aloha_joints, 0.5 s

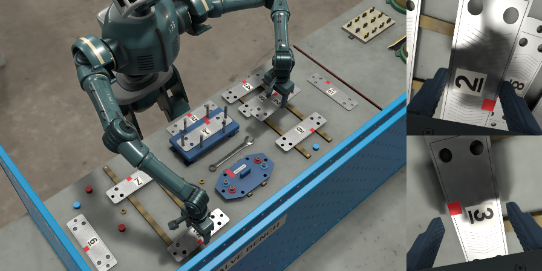R joints 89 19 -126 45 -62 64 108, 613 -237 856, 0 1 -100, -100 -3 0, 76. L joints 82 71 -95 112 83 -80 -45, 400 333 921, -1 1 -100, -100 -5 1, 63. Torso joints 427. Base. Camera 1197 -698 2364, -47 39 -80, 64 77 0
[1.439, 1.235, -1.658, 1.958, 1.449, -1.400, -0.781, 0.57, 1.555, 0.332, -2.206, 0.783, -1.088, 1.119, 1.879, 0.69, 0.427, 0.000, 0.000, 0.000]

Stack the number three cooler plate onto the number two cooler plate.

[1.607, 1.096, -1.601, 2.188, 1.584, -1.572, -0.450, 0.48, 1.557, 0.333, -2.207, 0.785, -1.089, 1.120, 1.880, 0.69, 0.426, 0.000, 0.000, 0.000]
